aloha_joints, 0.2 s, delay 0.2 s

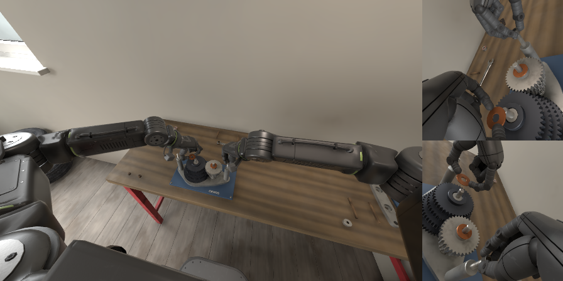R joints 85 28 -97 114 53 -58 52, 464 32 966, 1 -1 -100, 72 70 0, 4, tips 13 30 105, 20 46 105, 5 48 105, -9 36 49, -19 35 44. L joints 72 66 -85 120 69 -47 13, 466 180 952, 0 0 -100, -70 72 0, 12, tips 14 -22 91, 15 -55 92, 5 -38 54, -8 -35 49, -18 -35 44. Torso joints 755. Base. Camera 132 20 1425, 67 16 -72, 23 -97 0
[1.251, 1.146, -1.490, 2.102, 1.212, -0.819, 0.227, 0.15, 0.014, -0.022, 0.091, 0.015, -0.055, 0.092, 0.005, -0.038, 0.054, -0.008, -0.035, 0.049, -0.018, -0.035, 0.044, 1.475, 0.494, -1.697, 1.986, 0.917, -1.004, 0.909, 0.05, 0.013, 0.030, 0.105, 0.020, 0.046, 0.105, 0.005, 0.048, 0.105, -0.009, 0.036, 0.049, -0.019, 0.035, 0.044, 0.755, 0.000, 0.000, 0.000]

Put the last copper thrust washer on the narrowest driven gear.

[1.251, 1.147, -1.490, 2.102, 1.212, -0.819, 0.227, 0.00, 0.013, -0.025, 0.090, 0.016, -0.049, 0.089, 0.005, -0.038, 0.054, -0.008, -0.036, 0.048, -0.017, -0.034, 0.045, 1.463, 0.491, -1.702, 1.980, 0.902, -0.999, 0.911, 0.00, 0.014, 0.039, 0.102, 0.019, 0.042, 0.104, 0.006, 0.044, 0.103, -0.009, 0.036, 0.049, -0.018, 0.035, 0.044, 0.755, 0.000, 0.000, 0.000]
